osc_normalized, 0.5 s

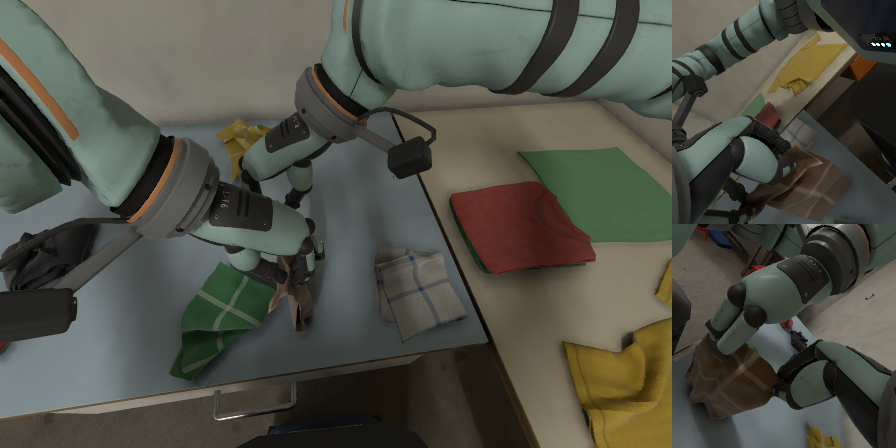R 423 31 319, 0 2 -100, -6 100 2, 0, tips 12 36 103, 17 48 105, 4 50 105. L 344 27 317, 0 -2 -100, -6 100 -2, 0, tips 14 -37 102, 19 -48 105, 4 -48 104. Base. Head -5 38. Camera 228 -7 566, 57 -7 -82, -8 -100 3

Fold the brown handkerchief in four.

[0.020, -0.208, -0.136, 0.000, 0.000, 0.000, 0.99, 0.000, 0.000, 0.000, 0.000, 0.000, 0.000, 0.000, 0.000, 0.000, 0.019, -0.209, -0.133, 0.000, 0.000, 0.000, 1.00, 0.000, 0.000, 0.000, 0.000, 0.000, 0.000, 0.000, 0.000, 0.000, 0.000, 0.000, 0.000, 0.000, 0.000]
